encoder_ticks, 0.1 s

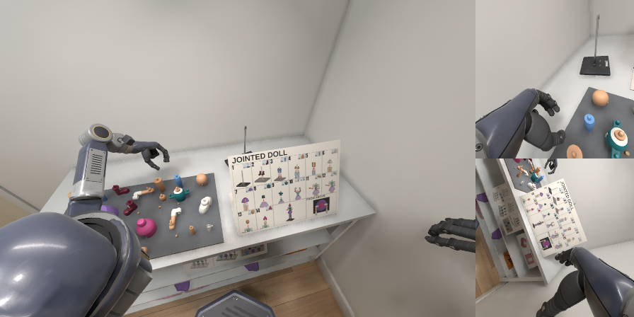R joints 91 65 -45 114 98 -101 -49, 358 -363 254, 30 -17 -94, 51 86 0, 96, tips 15 -12 123, 21 106 124, 4 106 125, -13 107 122, -28 104 102. L joints 80 57 -44 70 74 -90 -23, 448 516 128, -1 -34 -94, -100 2 0, 36, tips 15 -21 124, 24 -72 125, 7 -72 125, -10 -40 66, -22 -39 59. Torso joints 481. Base. Camera 109 30 609, 69 27 -68, 36 -93 0
3085,2792,1538,3341,3160,903,1487,96,15,-12,123,21,106,124,4,106,125,-13,107,122,-28,104,102,2962,2701,1553,2844,2893,1027,1786,36,15,-21,124,24,-72,125,7,-72,125,-10,-40,66,-22,-39,59,481,0,0,2048

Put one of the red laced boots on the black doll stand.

3085,2792,1538,3341,3160,903,1487,96,15,-12,123,21,106,124,4,106,125,-13,107,122,-28,104,102,2982,2720,1574,2734,2958,941,1651,36,15,-22,124,24,-72,125,7,-72,125,-10,-40,66,-21,-39,58,481,0,0,2048
